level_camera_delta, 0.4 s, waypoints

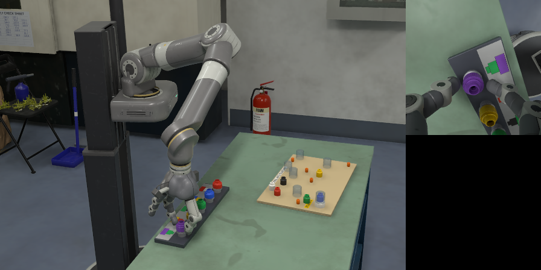R -91 841 1411, -3 100 4, -67 -5 74, 39, tips 0 -32 176, 30 106 171, 0 30 178, -30 106 171. Base. Camera 1718, -1 37 93, 100 3 0

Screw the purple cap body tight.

R500500500500451500503t500498500i500519486m500501500r500518486 B500500500
